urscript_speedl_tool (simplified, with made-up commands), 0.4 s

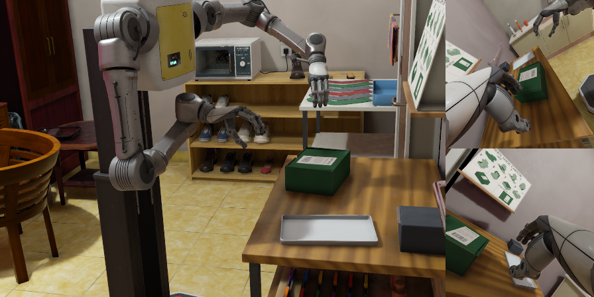R 65 480 1633, 57 77 -29, 69 -64 -35, 59, tips 13 13 134, 25 89 136, 7 89 135, -11 89 131. L 314 458 1963, -1 99 -14, 3 14 99, 69, tips 12 -8 134, 25 -93 135, 6 -94 135, -11 -94 132. Base. Camera 673, -2 30 95, 100 5 0

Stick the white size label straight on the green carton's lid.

halt
